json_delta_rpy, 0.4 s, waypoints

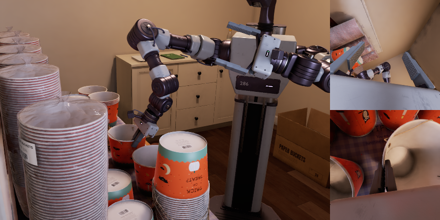R 437 -453 827, 20 -46 -86, -65 -72 23, 4. L 603 -94 1296, 13 -95 27, -59 14 80, 104. Camera 1523 16 1444, -89 -27 -36, -30 95 3

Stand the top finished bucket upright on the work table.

{"right": {"position": {"x": 0.2, "y": -0.1, "z": -0.2}, "rotation": {"roll": 0.2, "pitch": -0.2, "yaw": -0.1}, "grip": 0.33}, "left": {"position": {"x": -0.1, "y": 0.3, "z": 0.1}, "rotation": {"roll": 0.2, "pitch": 0.1, "yaw": 0.0}}}
